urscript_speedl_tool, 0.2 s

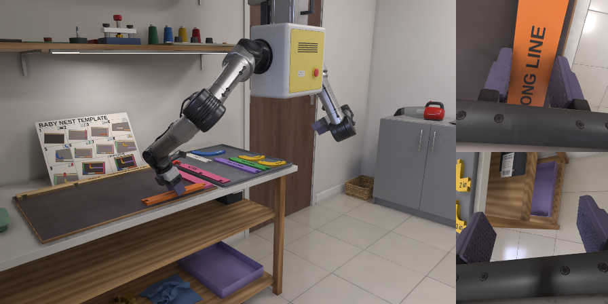R 501 384 1907, -80 56 21, 49 42 76, 94. L -204 478 1239, 36 90 25, 64 -4 -76, 43. Base. Camera 513, 0 26 97, 100 1 0

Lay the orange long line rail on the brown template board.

speedl(in_tool([0.000, 0.000, 0.000, 0.00, 0.00, 0.00]), a=5) # right
rq_move(0) # right
speedl(in_tool([-0.010, 0.006, 0.015, 0.10, 0.03, 0.03]), a=5) # left
rq_move(164) # left
set_base([0.000, 0.000, 0.00])
